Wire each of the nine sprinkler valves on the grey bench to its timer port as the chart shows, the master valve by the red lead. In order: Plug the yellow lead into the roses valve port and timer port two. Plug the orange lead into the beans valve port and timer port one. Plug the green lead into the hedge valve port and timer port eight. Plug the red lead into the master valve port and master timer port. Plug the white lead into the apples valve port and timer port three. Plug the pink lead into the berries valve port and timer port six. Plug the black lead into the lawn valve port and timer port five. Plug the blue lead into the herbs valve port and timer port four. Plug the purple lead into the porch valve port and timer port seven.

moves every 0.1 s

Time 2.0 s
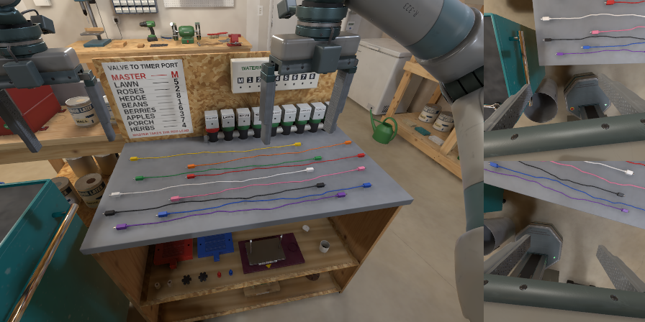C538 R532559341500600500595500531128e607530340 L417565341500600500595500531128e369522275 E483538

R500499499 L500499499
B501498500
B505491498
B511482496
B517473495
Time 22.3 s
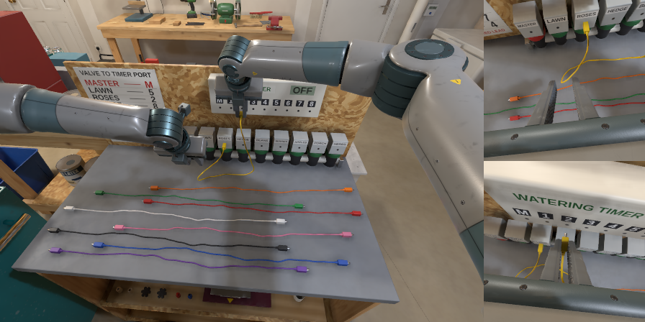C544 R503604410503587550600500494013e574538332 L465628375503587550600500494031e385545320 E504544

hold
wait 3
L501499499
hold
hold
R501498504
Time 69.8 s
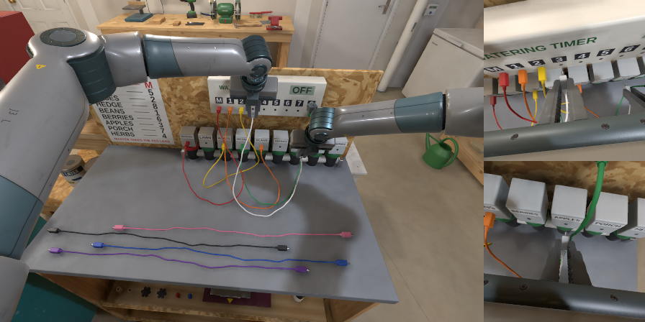C544 R559641399503587550600500493012e618545319 L513603409503587550600500494013e434536338 E504544

R497499499
hold
L498499499
hold
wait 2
R500498504 L500499504
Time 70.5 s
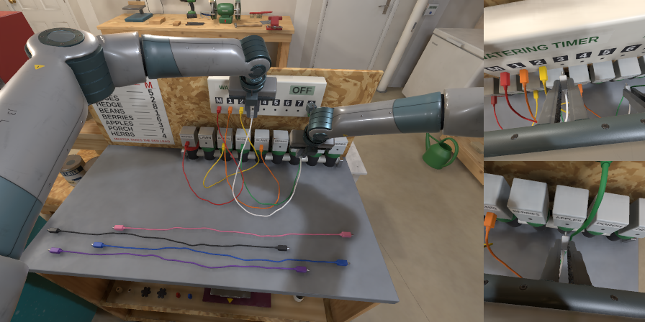C544 R559641399503587550600500493012e618545319 L512603409503587550600500494013e434536338 E504544

R500498509 L500500508
R500499512 L501500511
R500499512 L501500511
R500499511 L501499511
R500498511 L501498511
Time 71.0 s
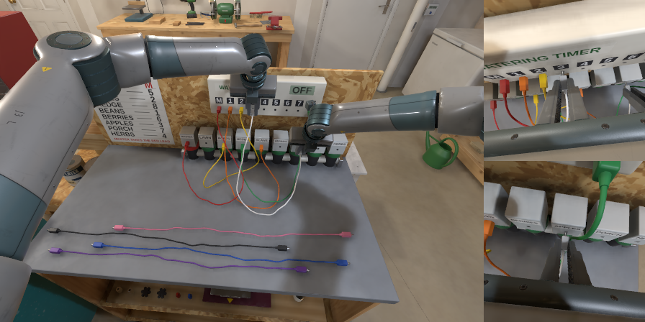C544 R559641404503587549600500493012e616546320 L512603413503587549600500494013e436537338 E504544

R500499510e491502505 L500499511
R500499511e492500504 L500499511
hold
hold
hold
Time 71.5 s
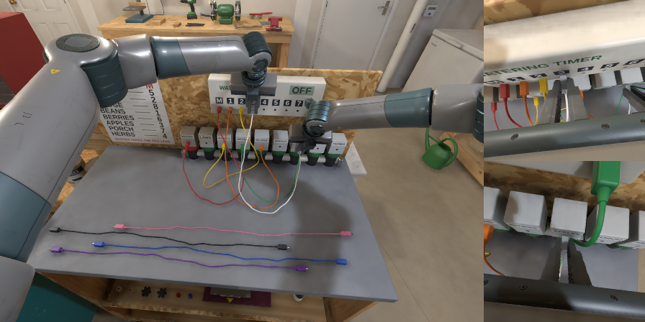C544 R559641407503587549600500493012e614546323 L513604417503587549600501494013e438538340 E504544

L499499505
hold
hold
R499499502 L499499503
R499499499502499500518 L499499500502500499518
hold
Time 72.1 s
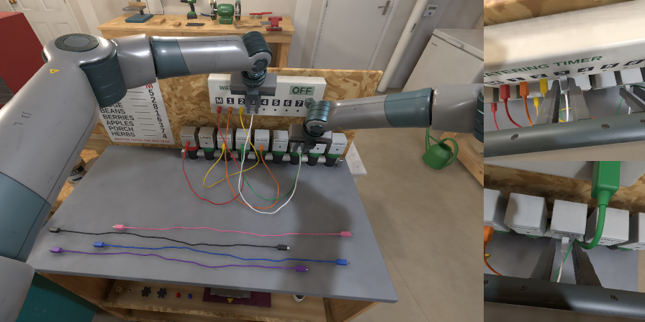C544 R559641407503587549600500494030e614546322 L512603417503587549600500494030e438538339 E504544

hold
L499499497501500500500
R500496495 L499496494
R499493487 L498494485
R498491478500501500500 L497492473500499500500
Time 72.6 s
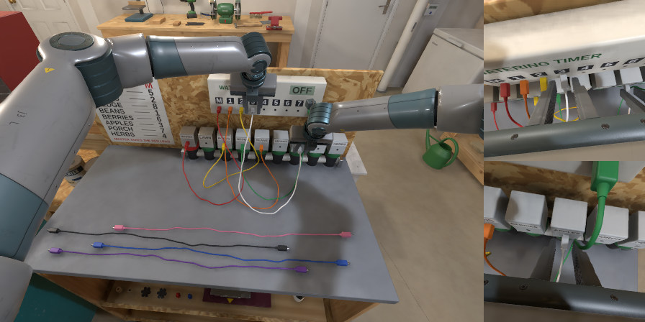C544 R559640404503587550600500494030e615545321 L512603414503587550600500494031e436537338 E504544

R497487467500504500500 L495489458500495500500e488487497
R495484460500508500500 L492488445500490500500e486482495
R496482458500514500500 L481492439500484500500e485482495
R496483458500518500500 L469500437500480500500e481488495
R497485459499521500500 L455511445499477500500
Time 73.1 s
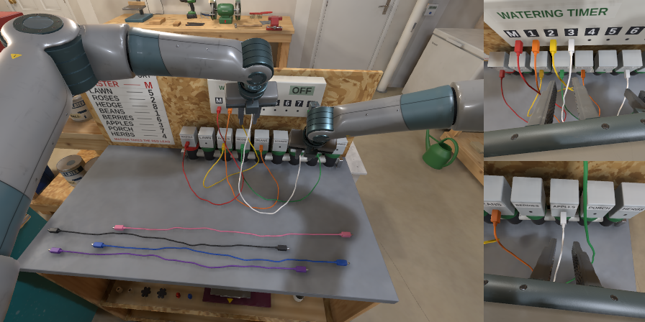C544 R558634389510586549598501478030e619540318 L506600392495586551599500511031e429531337 E504544

R498488460499522499500 L445520454499476500500
R501490460499523499500 L439526462499475500500
R504493459499523499500 L437529465499475501500e470514496
R508495459500523500500 L437531466499475501500e469515495
R512499459500523500500 L437531466499475501500e470516494
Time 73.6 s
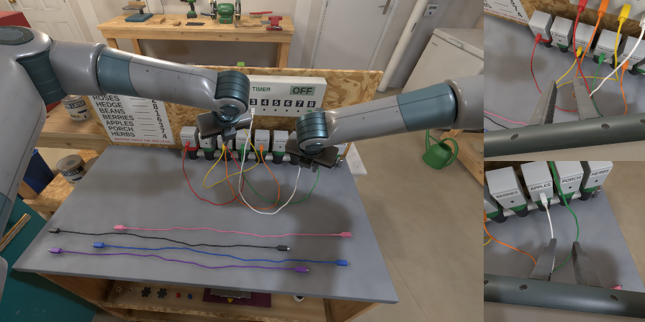C544 R560631373525586543586501449030e617538319 L483611377478586546590499544031e417534334 E504544

R515503460500523500500 L437530467499474500500e466517492
R518506462499523500500 L436531467499474500500
R519509464499522500500 L436530468499475500500
R521511466499522499500 L436531468499475501500
R522513467500522499500 L437530468499475501500e464522486
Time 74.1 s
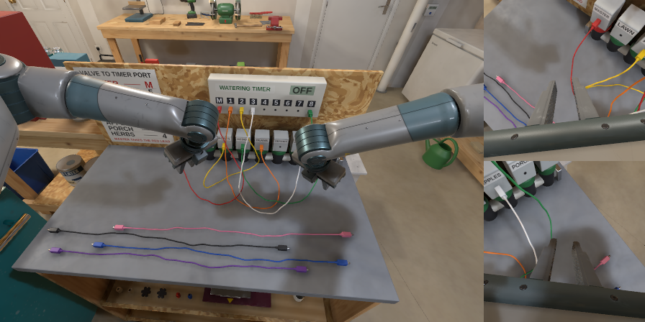C544 R568634358537587533565501424030e618541319 L457624364464587534569499573031e401542330 E504544

R524513468500523499500 L438530467499475501500e464521484
R524514467500523500500 L438530467500476501500e462521481
R524514468500523500500e508512496 L439529467500476500500e460521478
R523515468499523500500 L438530468500476500500e460521475
R523517469499523500500 L439530468500475500500e461519474
